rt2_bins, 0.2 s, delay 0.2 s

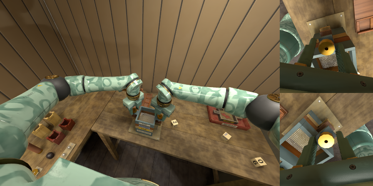R 446 3 1024, 0 0 -100, -45 -89 0, 40. L 447 155 1024, 0 0 -100, 88 -48 0, 40. Base. Camera 103 22 1535, 68 19 -71, 28 -96 0

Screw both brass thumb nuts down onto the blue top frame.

0 128 128 128 128 128 211 163 128 128 128 128 128 213 162 128 128 128
